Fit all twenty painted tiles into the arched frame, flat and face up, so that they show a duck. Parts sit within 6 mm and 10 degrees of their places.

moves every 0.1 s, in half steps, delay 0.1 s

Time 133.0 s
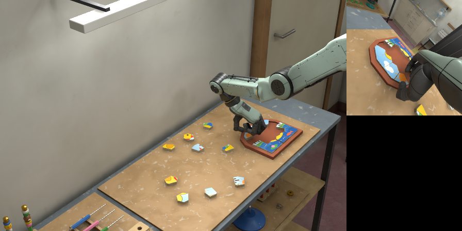C533 R570797666500600500594500465022t522528629i522585630m508552590r487548579e591707613

R493484463500468500500
R491490453500458500500
R492494447500452500500t500499500i500501500
R489496439500446500500
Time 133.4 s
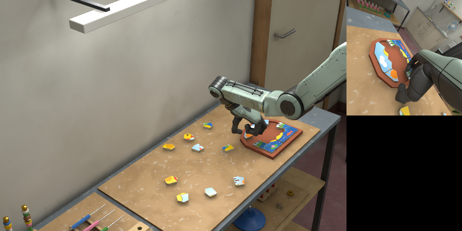C533 R568793657499600500600501491029t522523630i522590631m508552590r487548579e597718599

R487498433502440499500
R488500428500436497500
R488500428499434498500
R487502429500434500500
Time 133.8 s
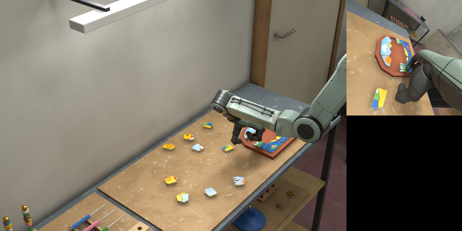C533 R565792643500600500593500537030t522522630i522590631m508552590r487548579e607729580

R488502430500434500500
R488502430500436500500
R487502429498436501500
R487502429498436501500
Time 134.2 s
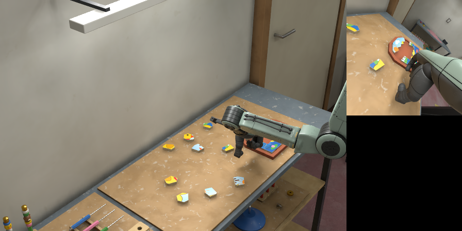C533 R562793627501600500564499577030t522522630i522590631m508552590r487548579e622734566

R488502430498436501500
R488502430498436501500
R488502430500436503500
R488504430500438503500
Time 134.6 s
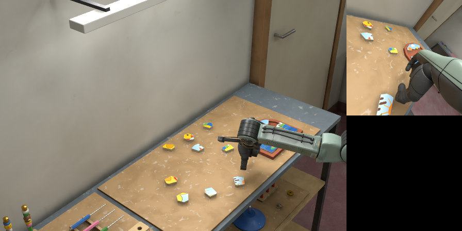C533 R559793612501600500519500598030t522522630i522590631m508552590r487548579e638736558

R488506435498440501500
R490508448498452501500
R492510461498466501500
R495506479498482501500
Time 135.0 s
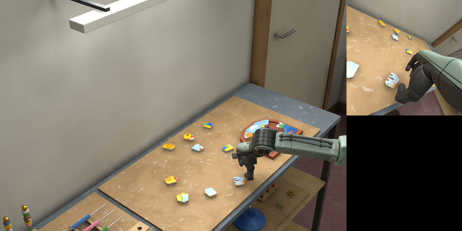C533 R557794599500600501479499598030t522522630i522590631m508552590r487548579e652735556

R498502494498494501500
hold
hold
R485510496
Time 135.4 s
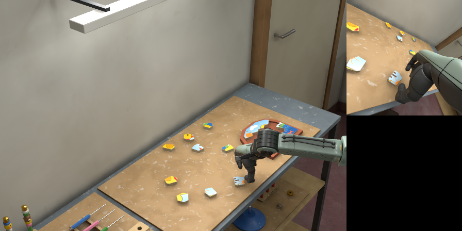C533 R557794597500600500474500597030t522522630i522590631m508552590r487548579e654734556

R471520494
R474524494
R485524496
R494522499
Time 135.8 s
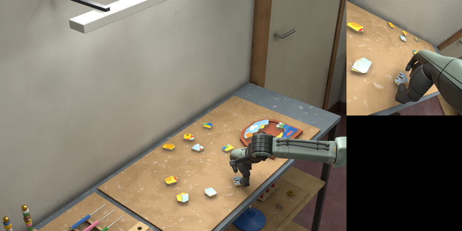C533 R552799596500600500474500597030t522522630i522590631m508552590r487548579e650735557

R500518500t500501499i500498499
R500512500t500505499i500495499
hold
R500502500i500495500
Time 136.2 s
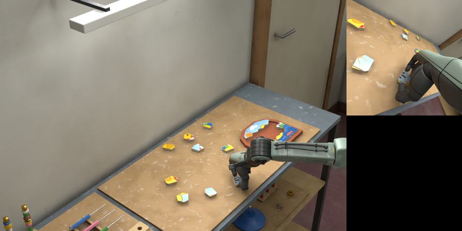C533 R552802596500600500474500597026t522525629i522587630m508552590r487548579e649735557

Rt500503500i500495500
Rt500501499i500498499m500500499
Rt501503498i501496498m500500497r500500498
Rt501506498i501495498m500499496r500500496
Ri501494498m500500496
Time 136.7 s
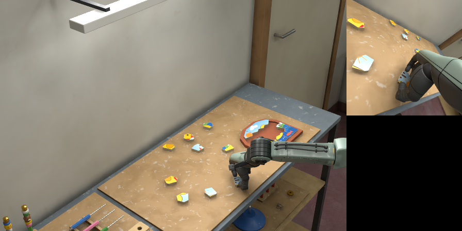C533 R552802596500600500474500597024t523526629i522586631m508552588r487548578e649735557

Ri501493498m500500496r500500496
R500494500t500506498m500500496r500500497
R500488500m500500496r500500497
R500480500m500500496r500501497
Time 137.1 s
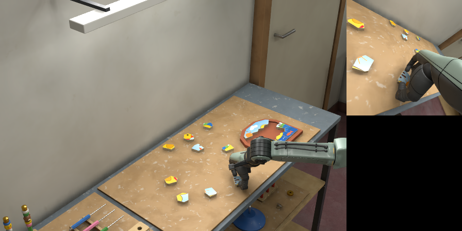C533 R552801596500600500474500597024t523526629i522586631m508552583r487548573e649735557

R500472503500498500500
R500468514500486500500m500500496r500501497
R502470528500474500500
R507478537500466500500m500501498r500501497
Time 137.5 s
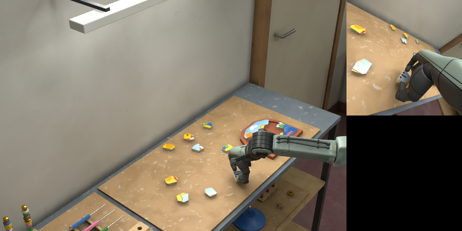C533 R552795598500600500467500594024t523526629i522586631m508552578r487550570e650735557

R507488541500462500500
R507492541500460500500m500502499r500502499
R506494540500462500500
R506496540501464502500
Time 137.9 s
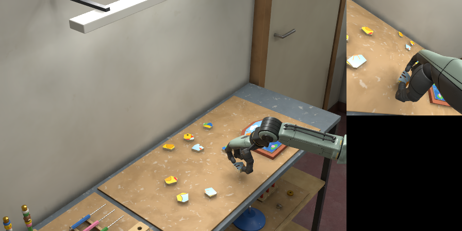C533 R553793607501600499441501581025t523526629i522586631m508554576r487551568e653734552

R508498539501464502500
R508498539500464500500
R508498539502464499500
R509498537503464500500
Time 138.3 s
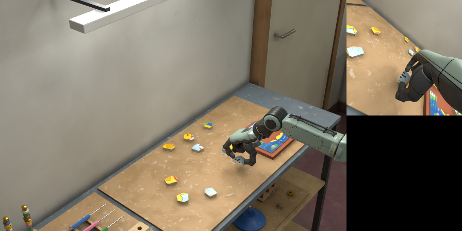C533 R555792616500600499421501562025t523526629i522586631m508554576r487552568e650734549

R511500536500466500500
R510500539500462500500
R513500542500458500500
R513498547500456500500
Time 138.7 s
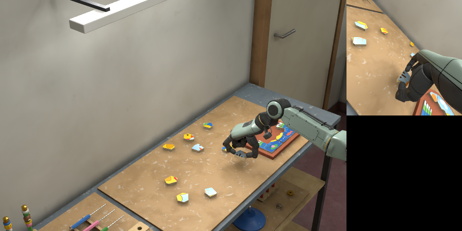C533 R557792624500600500407500537025t523526629i522586631m508554576r487552568e644735551

R516500550502452499500
R518500553502448499500
R523500557500444500500
R525500560500440500500
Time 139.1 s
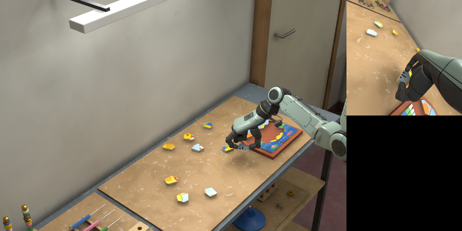C533 R561792635500600500400500499025t523526629i522586631m508554576r487552568e634736563

R528500561499438498500
R530502560500438497500
R533504557500438497500
R534504555500440497500
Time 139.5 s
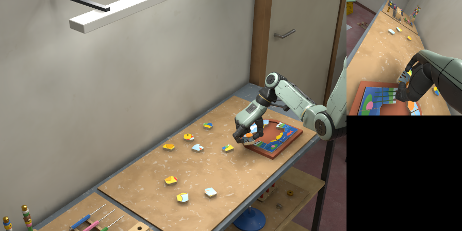C533 R567793649499600500411499454025t523526629i522586631m508554576r487552568e626732585

R529506545499450498500
R523510533499462498500
R513506518502478499500
hold
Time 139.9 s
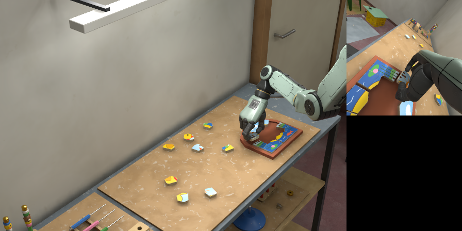C533 R573794658499600500432499427025t523526629i522586631m508554576r487552568e620724603

R500500497
hold
R500500500499500498500
hold
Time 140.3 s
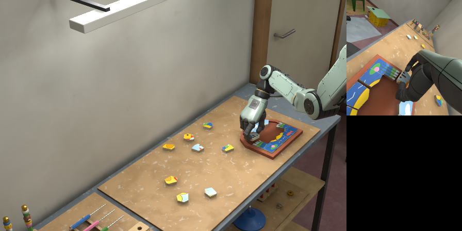C533 R574794657500600500433500426025t523526629i522586631m508554576r487552568e620723604

R500502500
R502508499
R502512499500498500500
R501512502t499506498
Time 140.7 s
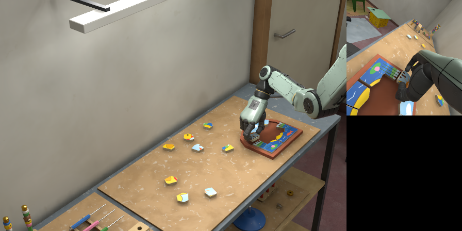C533 R574796657500600500433500426025t523526629i522586631m508554576r487552568e620723605

R501514502
R500512500
R499510498
R497510500
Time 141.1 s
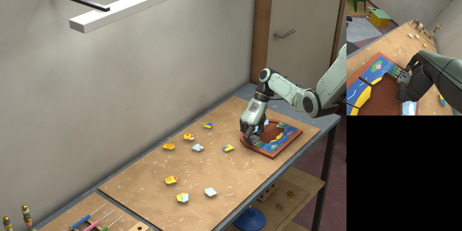C533 R574798658500600500434500425025t522526629i522586631m508554576r487552568e620723606

R496510501
R496506501
R496502501t500504499i501495498
Rt500501500i500499500
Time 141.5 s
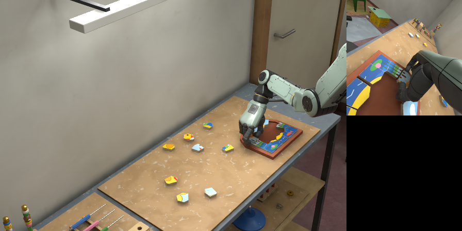C533 R573800658500600500434500425025t522526629i522586631m508554576r487552568e619722606

Rt500499500i500501500
R500500500
Rt500498500i500502500
Rt499498500i499503500m500499504r500499503
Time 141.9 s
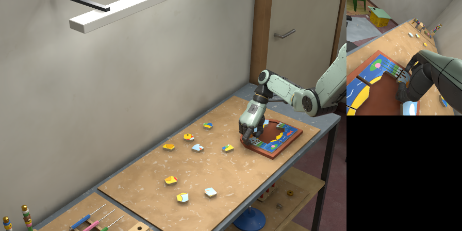C533 R573800658500600500434500425026t522525629i523587631m508554576r487552568e619722607

Rt500498500m500498508r500499506
Rm500498509r500499506
Rm500499508r500499506
Rm500500506r500498505
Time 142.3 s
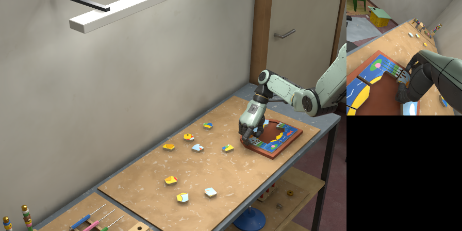C533 R573800658500600500434500425029t522523629i522589631m508552584r487550574e619722606

Rr500498505
hold
hold
R500486500
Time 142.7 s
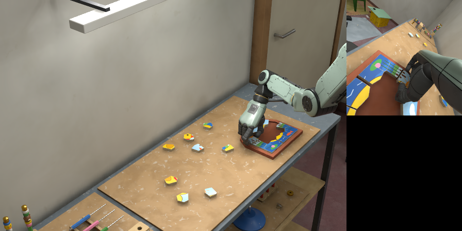C533 R573800658500600500434500425029t522523629i522589631m508552589r487548579e619722606

R497474500500502500500t500501500i500499500
R486466498500512500500
R473466497500526500500t500503500i501497499m500500498r500500497
R459476494500542500500t500501500i500499500m500500501r500500501
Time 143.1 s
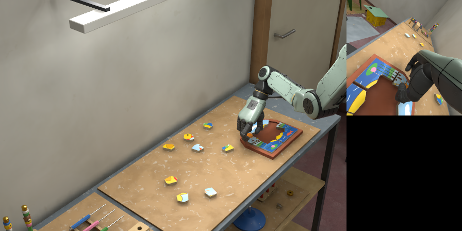C533 R571794658500600500429500430028t522524629i522589631m508552589r487548579e619723604

R447486494500554500500r500500501
R441492493500560500500t500499500i500501500
R439494494501560502500
R439496494501560502500
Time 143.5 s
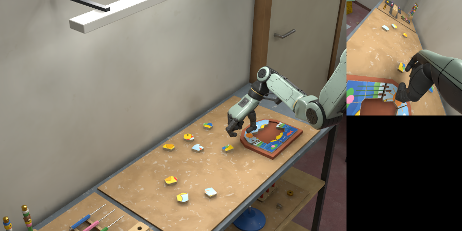C533 R559791656501600500407501464027t522525629i522588630m508552590r487548580e621727596

R439498494501560502500
R439500494501560502500
R441502493501560502500
R444502493501556502500
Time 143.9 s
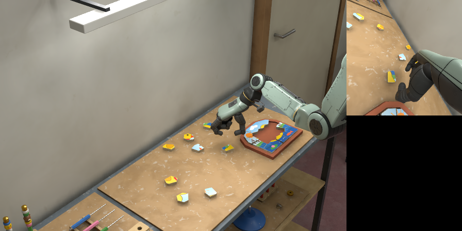C533 R546791655501600499400501509027t522524629i522588630m508552590r487548580e621731586

R445502495503552500500
R448504495503550500500
R452504495503548500500
R455504495503546500500
